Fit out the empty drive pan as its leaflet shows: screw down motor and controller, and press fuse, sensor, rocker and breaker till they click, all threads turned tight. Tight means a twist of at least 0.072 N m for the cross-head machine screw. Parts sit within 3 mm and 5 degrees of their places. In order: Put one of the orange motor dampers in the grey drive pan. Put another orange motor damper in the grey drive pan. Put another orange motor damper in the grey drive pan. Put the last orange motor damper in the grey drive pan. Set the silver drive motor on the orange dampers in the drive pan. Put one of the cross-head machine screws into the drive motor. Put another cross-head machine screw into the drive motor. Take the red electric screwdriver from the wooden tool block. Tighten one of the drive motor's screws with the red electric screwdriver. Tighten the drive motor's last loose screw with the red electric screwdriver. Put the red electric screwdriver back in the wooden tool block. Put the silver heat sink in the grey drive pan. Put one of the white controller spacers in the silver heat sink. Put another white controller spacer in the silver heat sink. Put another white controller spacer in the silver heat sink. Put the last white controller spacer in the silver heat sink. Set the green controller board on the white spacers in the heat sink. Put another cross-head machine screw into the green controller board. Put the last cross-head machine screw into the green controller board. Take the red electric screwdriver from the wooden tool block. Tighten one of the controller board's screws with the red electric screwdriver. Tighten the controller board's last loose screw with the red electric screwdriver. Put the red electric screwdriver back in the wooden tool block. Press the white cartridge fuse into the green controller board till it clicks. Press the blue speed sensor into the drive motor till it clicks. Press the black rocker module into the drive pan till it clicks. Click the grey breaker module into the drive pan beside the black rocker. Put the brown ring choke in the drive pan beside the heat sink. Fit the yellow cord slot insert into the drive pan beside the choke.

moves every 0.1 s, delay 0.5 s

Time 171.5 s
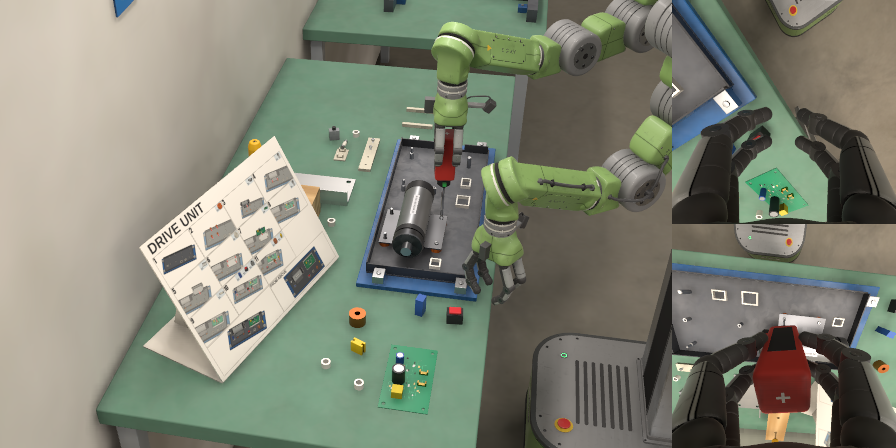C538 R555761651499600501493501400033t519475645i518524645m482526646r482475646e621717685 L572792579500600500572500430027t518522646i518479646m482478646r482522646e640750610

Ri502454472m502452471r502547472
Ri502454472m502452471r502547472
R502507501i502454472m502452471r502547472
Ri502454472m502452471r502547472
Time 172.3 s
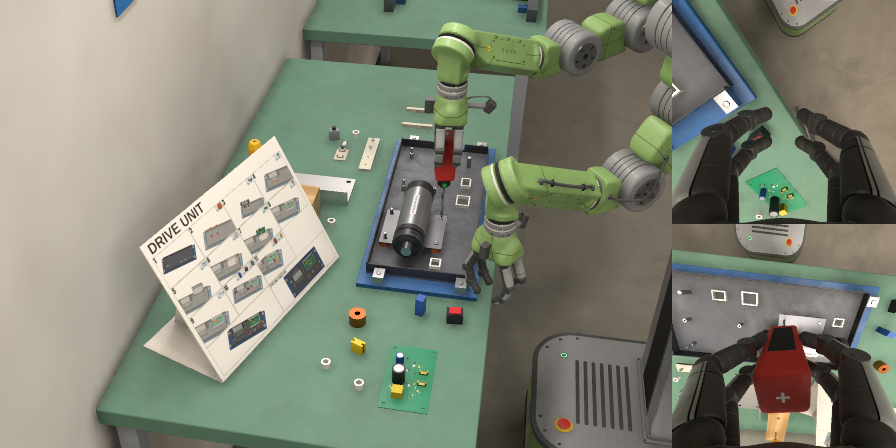C538 R555761650499600501493501400033t519475645i518524645m482526645r482475646e621717685 L572792579500600500572500430027t518522646i518479646m482478646r482522646e640750610

Ri502454472m502452471r503547472
Ri503454472m503452471r503547472
R502507502i503454472m503452471r503547472
Ri503454472m503452471r503547472
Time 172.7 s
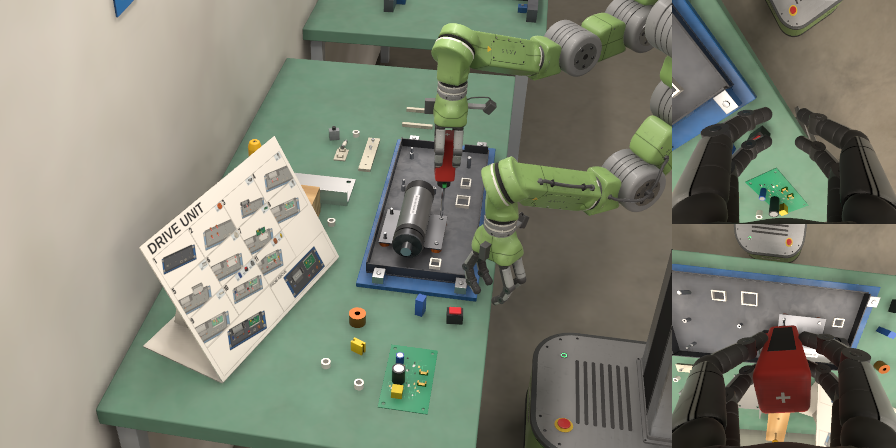C538 R555761650499600501492501400033t519475645i518524645m482526645r482475646e621718685 L572793579500600500572500430027t518522646i518479646m482478646r482522646e640750610

Ri503454472m503452471r503547472
Ri503454472m503452471r503547472
Ri503454472m503452471r503547472
R501499501500500500500i503455472m503452471r503547472
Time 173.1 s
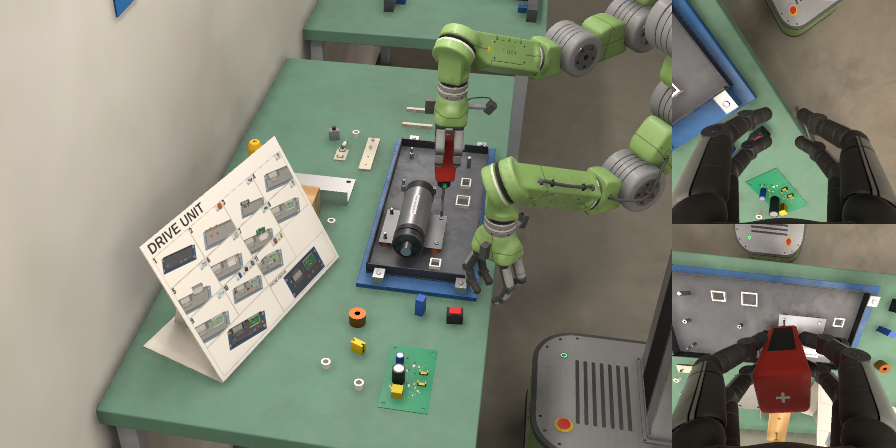C538 R555761650499600501492501400033t519475645i518524645m482526645r482475646e621718685 L572792579500600500572500430027t518522646i518479646m482478646r482522646e640750610

Ri503455472m503452471r503547472
Rt499532485i503455472m503452471r503546472
R502499501t499533485i503456473m503452471r503546472
Ri503456473m503452471r503546472
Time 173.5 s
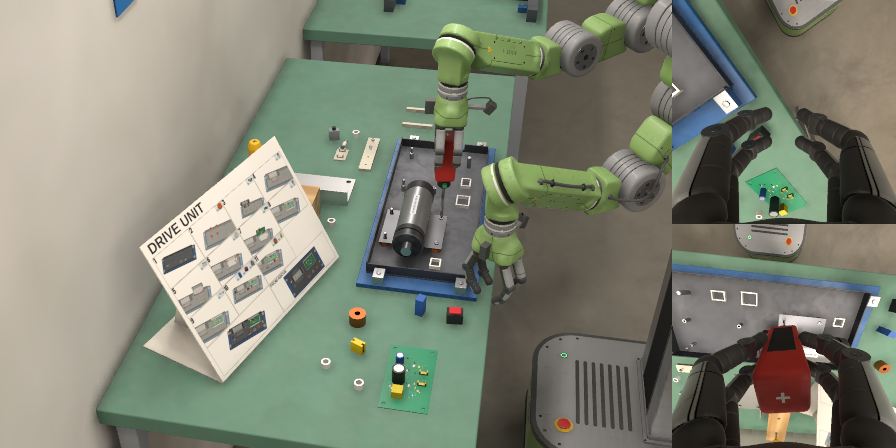C538 R555761650499600501492501400033t519475645i518524645m482526645r482475646e621718685 L572793579500600500572500430027t518522646i518479646m482478646r482522646e640750610

R502497501i503456473m503452471r503546472
R501492501i503456473m503452471r503546472
R501485501i503456473m503452471r503546472
R499474501499502500500i503456473m503452471r503546472
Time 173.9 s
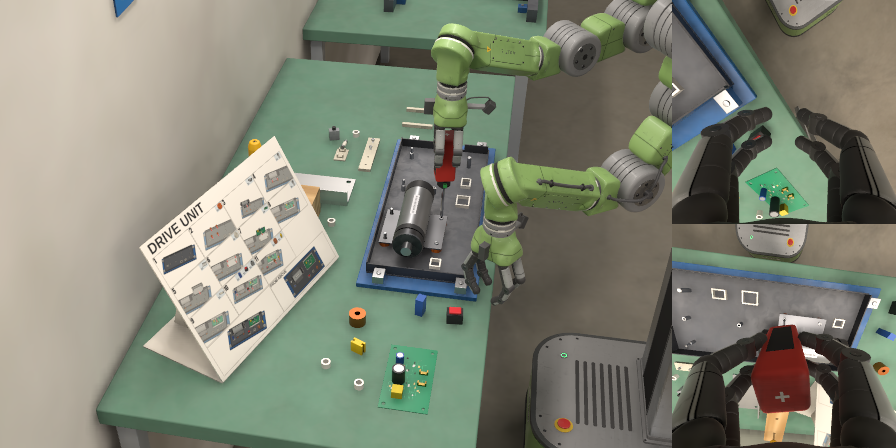C538 R554761650499600502494502400033t518474645i518523645m482526646r482476646e621717685 L572793579500600500572500430027t518522646i518479646m482478646r482522646e640750610

R495461503498503500500t500534483i500456474m500452473
R487447510498504500500
R486461518501505497500e478458503 Le498501499
R480479520501507498500e479471504
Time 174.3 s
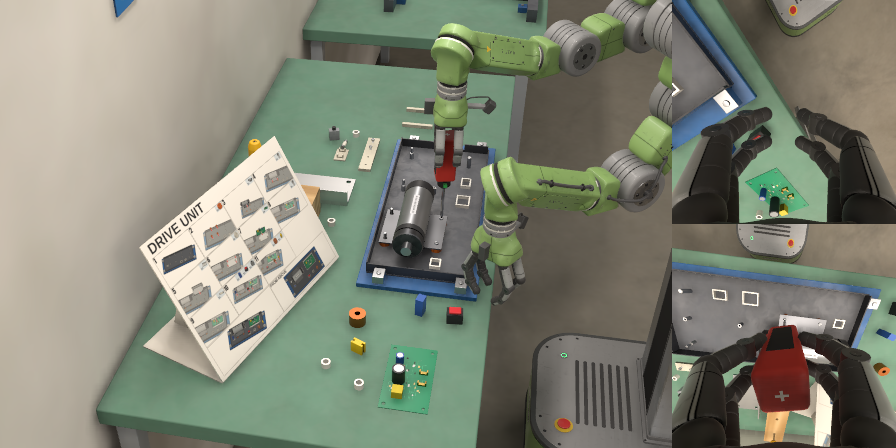C538 R555761651500600502494502400033t518474645i518523645m482526646r482476646e621717685 L571793579500600500572500430027t518522646i518479646m482478646r482522646e640750610

R477488517501508501500e483485504
R482496512501506502500
R489499507500504503500
R498499503
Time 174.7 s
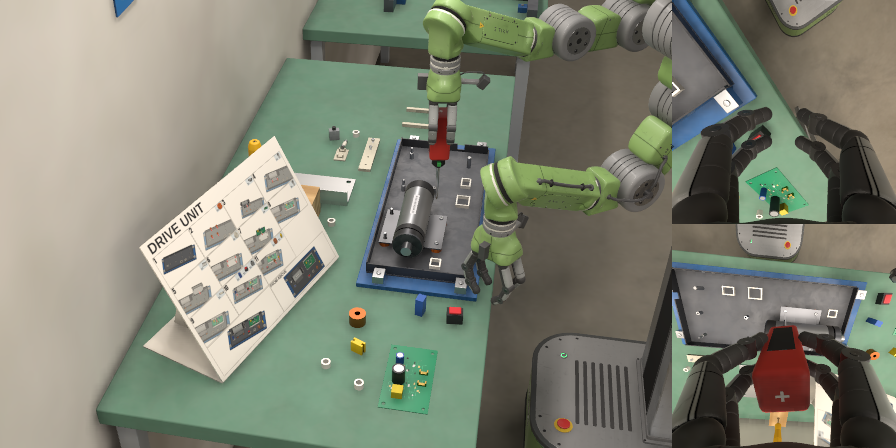C538 R548744655502600501488501401032t519475645i518524645m482526646r482475646e616704686 L573792579499600500572501430027t518522646i518479646m482478646r482522646e640751610

hold
hold
hold
hold
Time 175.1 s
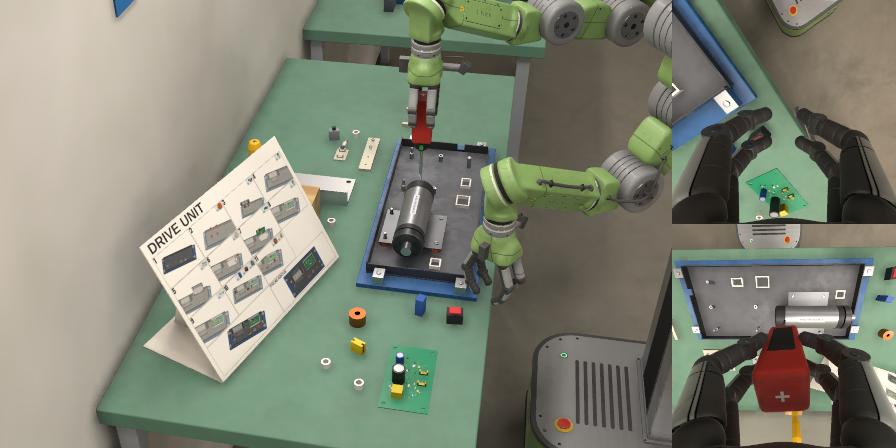C538 R540743660500600501480501402032t519475645i518524645m482526646r482475646e610700687 L571793579500600500572500430027t518522646i518479646m482478646r482522646e640751610

hold
R500499501
Rt499532485i500455473r500547472
R502498501
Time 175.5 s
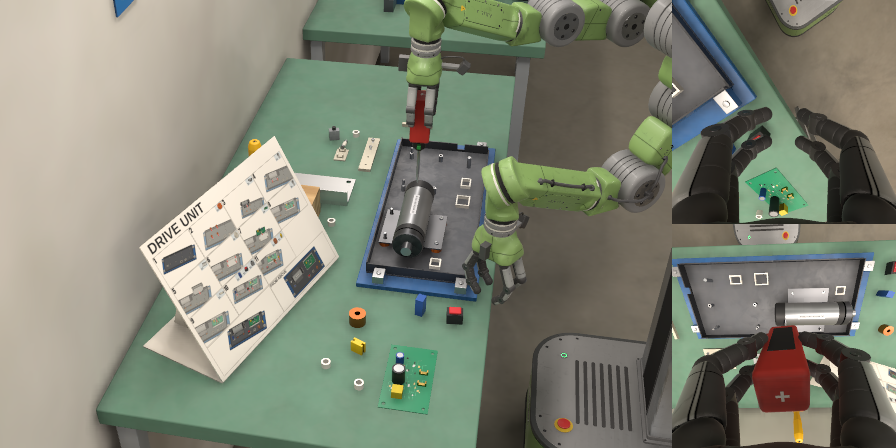C538 R541743660499600501480501402032t519475645i518524645m482526646r482475646e611701688 L572792579500600500572500430027t518522646i518479646m482478646r482522646e640751610

R502498501
hold
hold
B503500500
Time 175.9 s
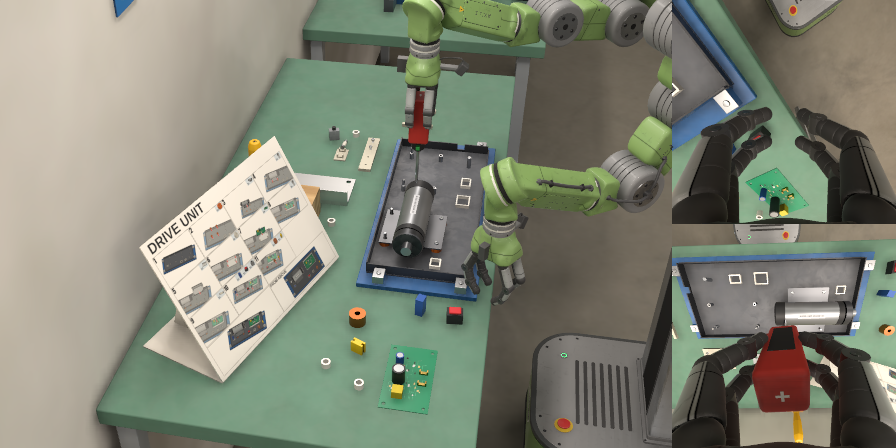C538 R541743660499600501480501402032t519475645i518524645m482526646r482475646e611701687 L572793579500600500572500430027t518522646i518479646m482478646r482522646e640751610

B509501500
B518503500
B526504500
B534505500
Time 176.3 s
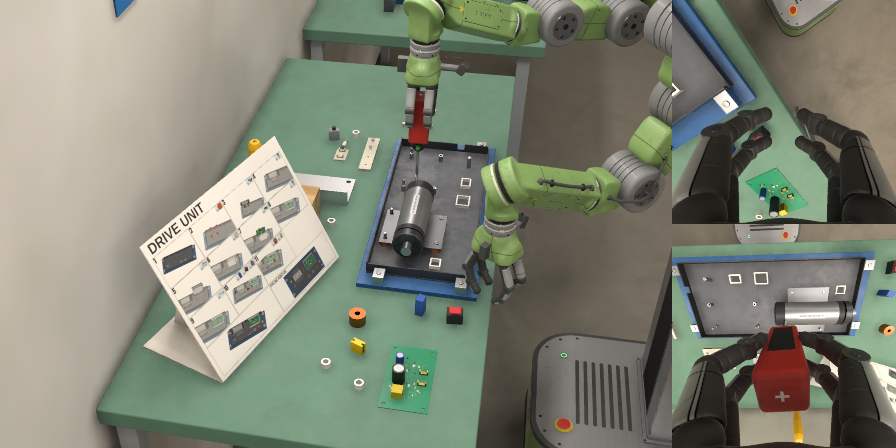C538 R541743660499600501480501402032t519475645i518524645m482526646r482475646e610701687 L572793579500600500572500430027t518522646i518479646m482478646r482522646e640751610

B540506500
B545507499
B548507499
B551508500
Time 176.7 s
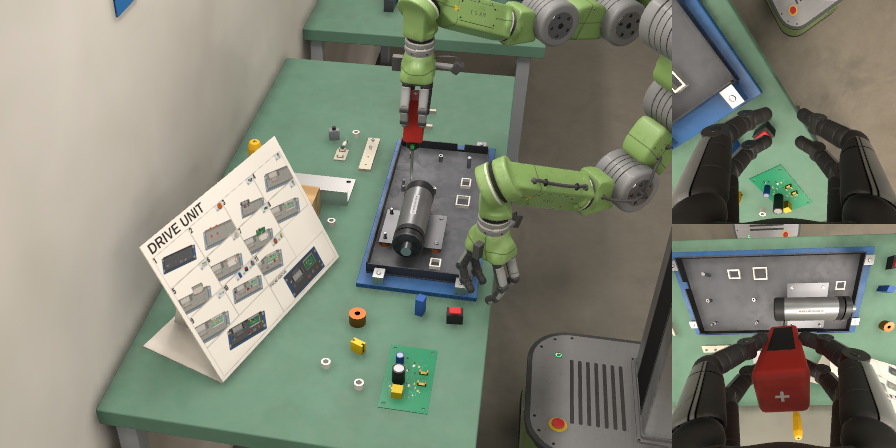C538 R533742660499600501480501402032t519475645i518524645m482526646r482475646e603701688 L564792580499600500572501430027t518522646i518479646m482478646r482522646e632751610

B552508500
B551508499
B549507499
B547507500
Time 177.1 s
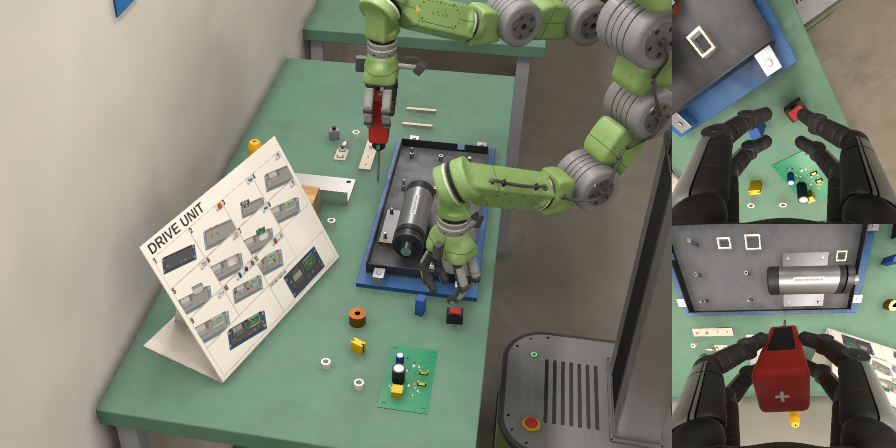C538 R514743661499600501480501402032t519475645i518524645m482526646r482475646e584701689 L545793581500600500572500430027t518522646i518479646m482478646r482522646e613751611

B543506500
B536505500
B529504500
B522504500
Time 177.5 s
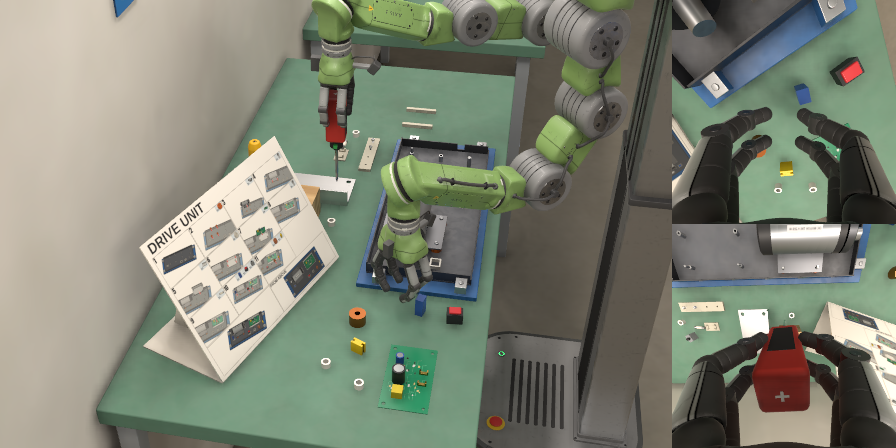C538 R491743662499600501480501402032t519475645i518524645m482526646r482475646e562701690 L522793582500600500571500430027t518522646i518479646m482478646r482522646e591751613

Ri501455473m501452472r501547472 B514502500
hold
hold
hold
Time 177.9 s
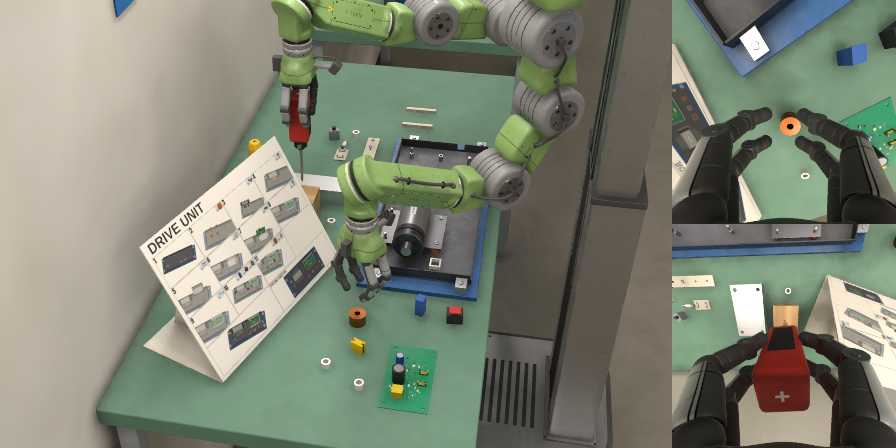C538 R473743663499600501480501402032t519475645i518524645m482526646r482475646e545701691 L504793583500600500571500430027t518522646i518479646m482478646r482522646e575751614

hold
hold
hold
hold
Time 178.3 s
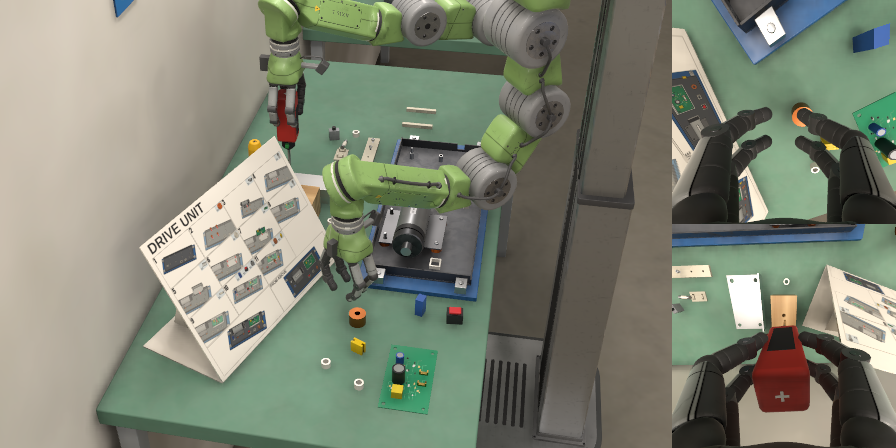C538 R472743663499600501480501402032t519475645i518524645m482526646r482475646e542701691 L502793583500600500571500430027t518522646i518479646m482478646r482522646e571751614

hold
hold
Ri501455472m501452472r501547471
R503499501
